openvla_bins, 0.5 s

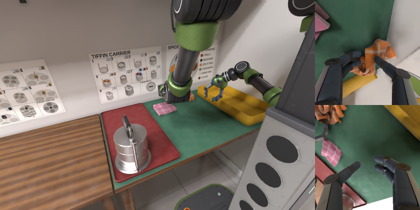R 336 -51 936, -27 74 61, 89 43 -13, 32, tips 0 -25 145, 12 24 147, -12 24 147. L 145 -74 1181, 51 38 77, -12 -86 50, 30, tips 0 24 146, 12 -23 146, -12 -23 147. Base. Camera 570, -4 -86 -50

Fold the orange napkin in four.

128 128 128 128 128 128 65 128 128 128 128 128 128 128 128 128 132 123 133 128 128 128 22 128 121 128 128 133 128 128 134 128 128 128 128
